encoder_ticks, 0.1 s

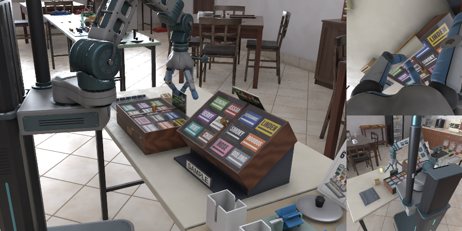R joints 60 -100 27 101 0 51 -155, 447 115 160, 0 0 -100, -96 -26 0, 0, tips 0 -7 156, 125 0 137, 0 10 156, -126 0 137. Torso joints 584. Base. Camera 173 -1215 594, 17 91 -37, 98 -18 1
2728,912,2358,3201,2043,2632,286,0,0,-7,156,125,0,137,0,10,156,-126,0,137,584,0,0,2048

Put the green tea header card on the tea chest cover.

2729,911,2360,3203,2041,2625,284,0,0,10,146,126,0,137,0,-16,138,-126,0,136,584,0,0,2048
